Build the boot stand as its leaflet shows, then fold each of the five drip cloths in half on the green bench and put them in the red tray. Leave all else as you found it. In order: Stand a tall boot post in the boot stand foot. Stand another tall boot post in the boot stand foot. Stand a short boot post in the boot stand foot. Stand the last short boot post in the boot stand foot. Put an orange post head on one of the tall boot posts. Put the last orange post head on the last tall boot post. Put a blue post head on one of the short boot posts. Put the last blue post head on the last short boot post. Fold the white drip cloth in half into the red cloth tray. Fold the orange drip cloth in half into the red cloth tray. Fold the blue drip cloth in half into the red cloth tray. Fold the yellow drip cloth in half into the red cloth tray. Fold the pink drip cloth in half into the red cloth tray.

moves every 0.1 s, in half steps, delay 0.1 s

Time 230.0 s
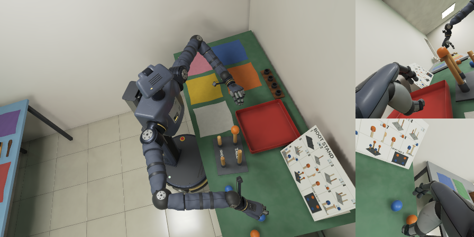C557 R530823298499600500596501472074t515502624i524591625m507591625r490540566l478540559e428764303 L535832465521563425468577556044t515483624i523424625m506423625r490460566l478461559e476780566

R502546409498514499500
R501550413498514499500
R501556430498512499500
R501562453498508499500
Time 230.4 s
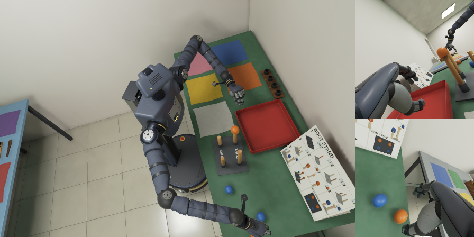C557 R531835276499600501592501461074t515502624i524591625m507591625r490540566l478540559e432768304 L535832465521563425468577556044t515483624i523424625m506423625r490460566l478461559e476780566

R501562475
R502556490500502500500
R501544498
R500534500
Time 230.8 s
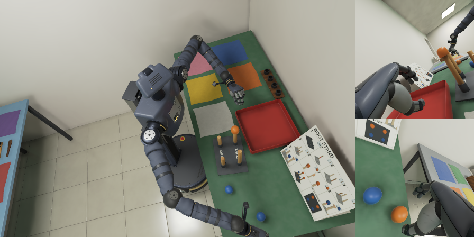C557 R531848271499600501591501459074t515502624i524591625m507591625r490540566l478540559e437775306 L535832464521563425468577556044t515483624i523424625m506423625r490460566l478461559e476780566

R500520500
R500508500
hold
R499500502
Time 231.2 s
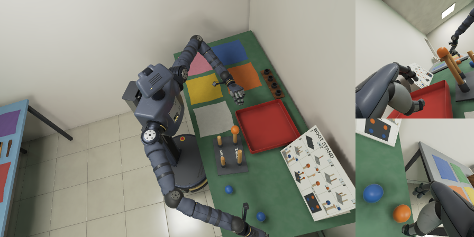C557 R531851271499600500591501459074t515502624i524591625m507591625r490540566l478540559e438778307 L535832464521563425468577556044t515483624i523424625m506423625r490460566l478461559e476780566

hold
hold
R500506500
R500514500e503500503
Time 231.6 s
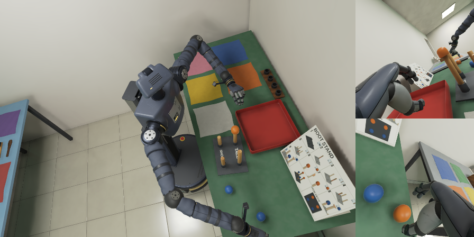C557 R531851271499600500591501459074t515502624i524591625m507591625r490540566l478540559e438778307 L535832465521563425468577556044t515483624i523424625m506423625r490460566l478461559e476780566

R500522500e509504504
R498526499
R498534499
R498536499
